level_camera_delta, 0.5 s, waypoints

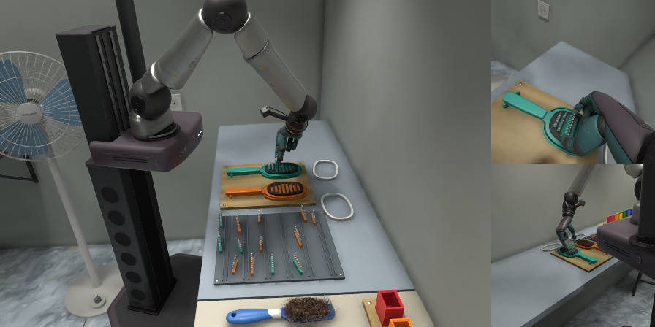R 74 588 1058, -25 96 -11, -1 11 99, 27, tips 16 18 124, 15 76 126, 7 43 72, -10 40 64, -21 39 58. Base. Camera 647, -3 49 87, 100 6 0

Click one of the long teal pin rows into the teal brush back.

R497510502500500500497t501502501i501499500m500500500r500500500l500500500 B500499500
